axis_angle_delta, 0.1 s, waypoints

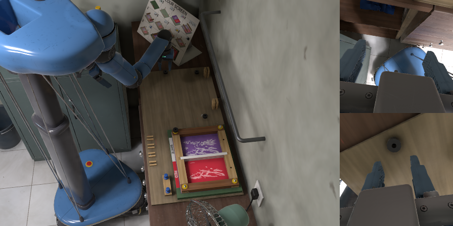R 567 -140 74, -1 0 -100, 52 -85 0, 44. L 274 14 126, 40 -40 -82, -71 -70 -1, 94. Base. Camera -625 -1112 1547, 50 39 -77, 62 -79 0

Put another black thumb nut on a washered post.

right position: 1.4 0.8 -0.6; rotation: -0.11 -0.45 -0.89 1.1
left position: -0.1 0.0 0.0; rotation: -0.73 0.24 0.64 0.6
base: 0.0 0.0 0.0
